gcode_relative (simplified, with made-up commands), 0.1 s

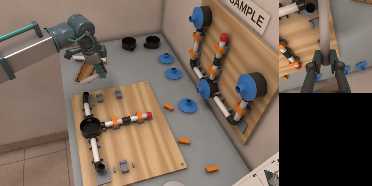R 755 291 1015, 23 9 -97, 21 97 14, 18. Base. Camera 682 -455 1662, 20 66 -72, 96 -28 1

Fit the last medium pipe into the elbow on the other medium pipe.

G91 G1 X-3.8 Y-26.9 Z2.8 A-0.5 B-3.1 C0.9 S9.1
